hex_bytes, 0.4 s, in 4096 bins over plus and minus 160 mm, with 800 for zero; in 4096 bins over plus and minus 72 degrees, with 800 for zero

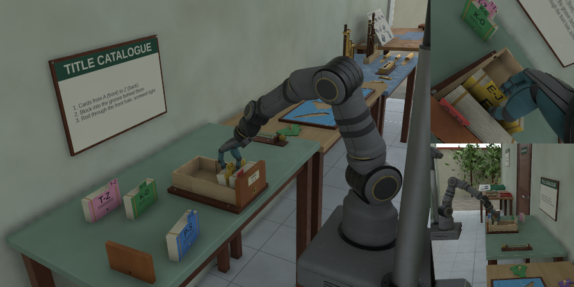R 6 584 1154, 6 100 -2, -85 6 52, 27, tips 13 18 104, 17 58 105, 4 57 105. Base. Camera 677, -3 39 92, 100 7 0

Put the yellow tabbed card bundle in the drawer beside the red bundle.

80C8137C08CA8138229148077B18038018548037FF84A802800800800
